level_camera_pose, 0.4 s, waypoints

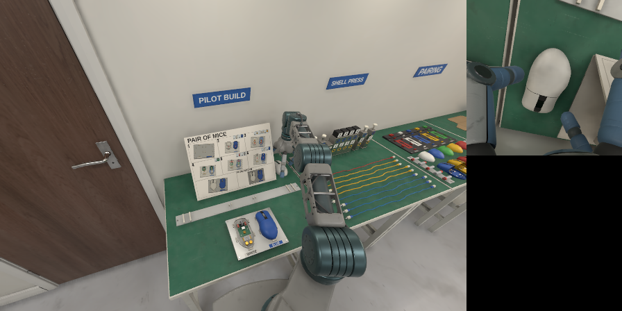R 264 655 726, 0 100 0, -98 0 19, 79, tips 0 -49 158, 124 0 138, 0 49 157, -124 0 138. Base. Camera 708, 0 64 76, 100 0 0
R566664432500600500402500519079t500500500i500500500m500500500r500500500 B500500500

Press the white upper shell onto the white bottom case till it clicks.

R566670432500600500402500519080i499500501r501500501
